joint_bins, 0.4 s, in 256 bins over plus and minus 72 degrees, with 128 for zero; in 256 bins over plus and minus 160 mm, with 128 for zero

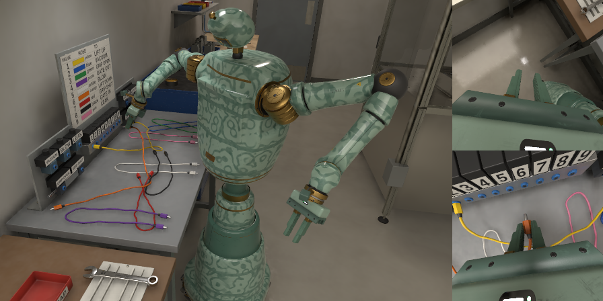R joints 99 113 -122 135 64 -78 102, 264 -510 139, 30 -31 -90, -70 -71 1, 16. L joints 49 129 -102 138 32 -14 57, 189 480 154, 50 -1 -87, -1 -100 0, 25. Torso joints 419. Base. Camera 822 941 827, -55 -69 -47, -80 60 5

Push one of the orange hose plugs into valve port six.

119 115 125 110 112 148 133 0 129 127 126 127 127 128 128 58 131 128 128 128
